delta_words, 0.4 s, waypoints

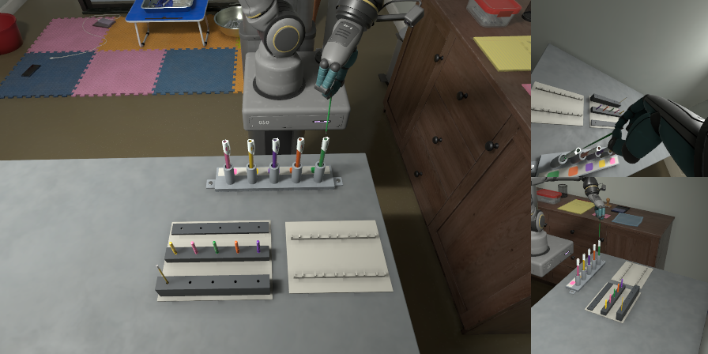R 105 355 456, -7 99 -9, -63 -11 -77, 0, tips 14 32 90, 16 44 92, 6 36 59. Base. Camera 602, -1 79 62, 100 2 0

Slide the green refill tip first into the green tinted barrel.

R right 3 down 44 tipleft 1t500501500i500499499m500500501 B500500500
